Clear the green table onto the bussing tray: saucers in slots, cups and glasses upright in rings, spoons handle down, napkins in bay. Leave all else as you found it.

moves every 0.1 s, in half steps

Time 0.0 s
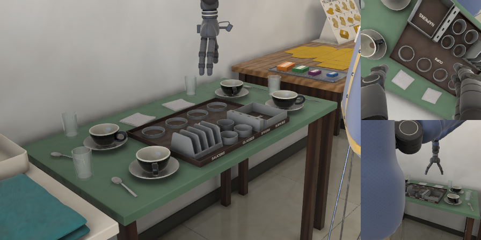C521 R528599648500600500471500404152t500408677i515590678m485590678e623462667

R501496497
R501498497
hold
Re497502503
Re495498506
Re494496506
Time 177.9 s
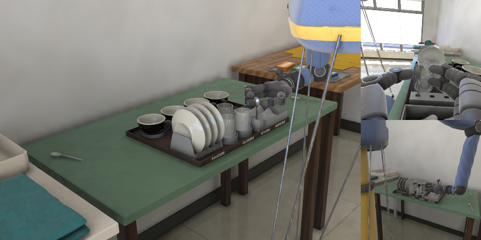C521 R564623603427505432432501573030t500473659i515525660m485525660e630504661

R516494512e517506495
R529492525505500503500e527498494
R538486536517498507500e531480499
R540482542532496515500e523462506
R541488546552494526500
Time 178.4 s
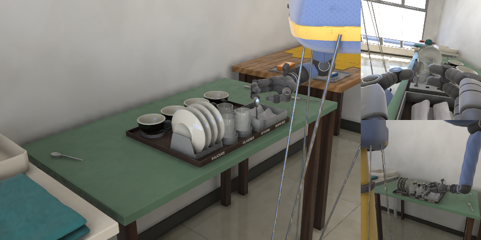C521 R571621611428509432431487571030t500473659i515525660m485525660e635497661

R537496545566490532500
R533500544571486533500
R531500541570482531500
R531502539568480531500
R531502539568476529500
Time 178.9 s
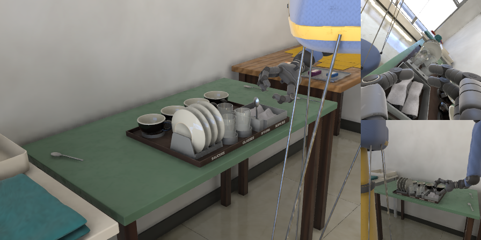C521 R580622623430531435437431535030t500473659i515525660m485525660e638479664

R529504539567474527500
R528502537567470527500
R528504537565466528500
R528504537565462526500
R526506538566460525500
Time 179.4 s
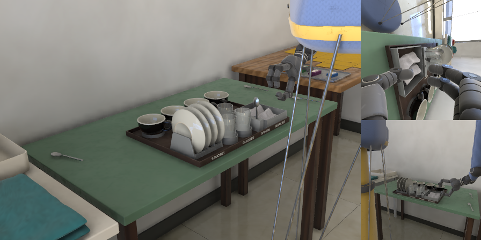C521 R588625634437551442459414469030t500473659i515525660m485525660e641464665

R527504540566456524500
R528506537563454522500
R526506538561450521500
R529506539562446518500
R527508540562442518500
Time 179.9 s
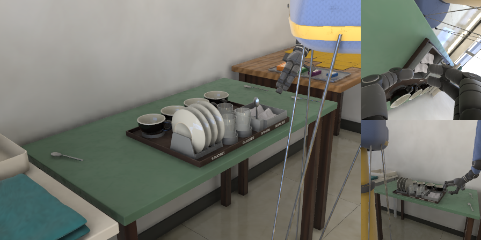C521 R596628645447571453502446416030t500473659i515525660m485525660e643452664

R527508540560438517500
R529510539557434514500
R529508541556432512500
R527508540555430508500e503484497
R526510538552426507500
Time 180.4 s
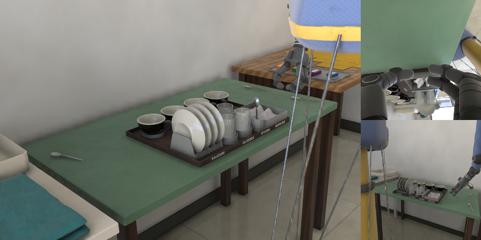C521 R604632657462587467561497421030t500473659i515525660m485525660e643445663

R526510538547424504500
R529512539546424500500
R527514540543422497500
R526514538540420494500
R526514538536418493500
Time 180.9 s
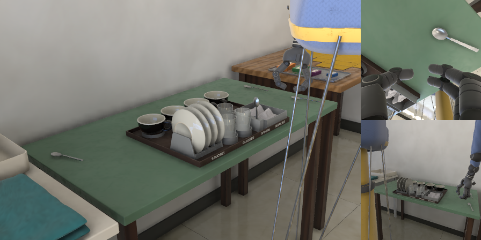C521 R612636669479597484597518486030t500473659i515525660m485525660e641443664

R526514538532418490500
R526516538531418486500
R526518538528418483500
R526520536523418480500
R524520537521420479500
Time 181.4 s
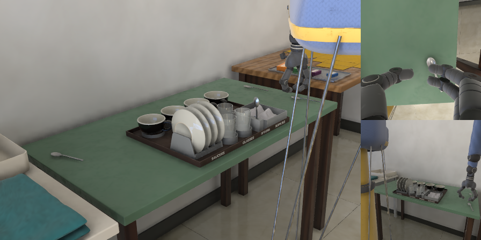C521 R620642680498600502579501562030t500473659i515525660m485525660e639447665

R522522529515436481500
R514522519510456484500
R507514510505474490500
hold
hold
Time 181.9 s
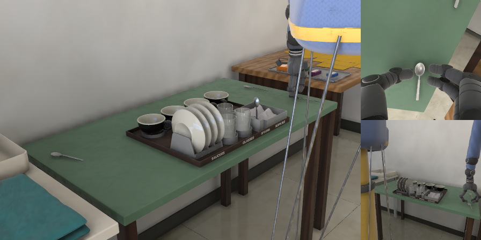C521 R623647686507599511550487586030t500473659i515525660m485525660e638452666

Rt500499500i500501500m500501500
R501500496503502501500t500498500i500502500m500502500
R499504496504502501500
R499506496
R499508498
